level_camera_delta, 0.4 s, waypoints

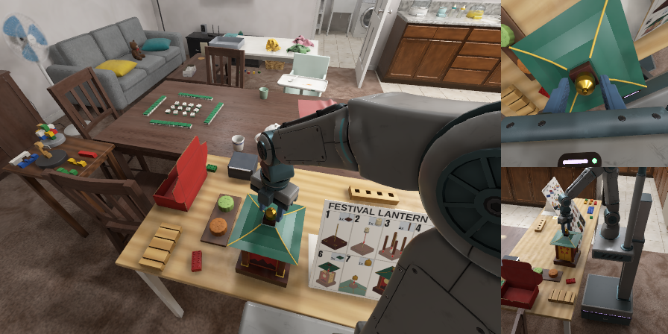R 56 506 353, -1 100 -1, 77 0 -63, 45. Base. Camera 775, 0 69 72, 100 0 0

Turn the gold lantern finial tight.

R500501500500388501500 B500500500
